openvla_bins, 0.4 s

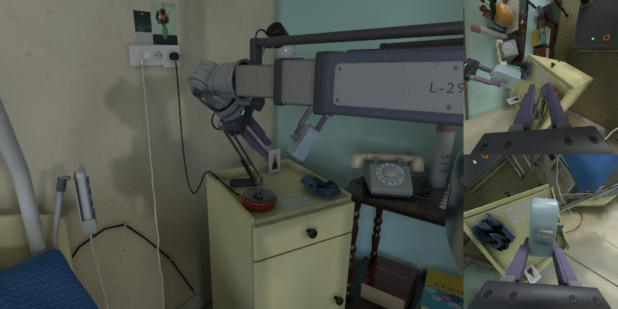R 232 -60 1006, -50 85 18, -87 -49 -10, 40. L 83 -19 783, 57 58 58, -34 81 -48, 23. Camera 1243, -2 -96 -28

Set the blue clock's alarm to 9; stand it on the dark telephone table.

132 127 73 154 53 145 95 192 93 160 127 124 87 72
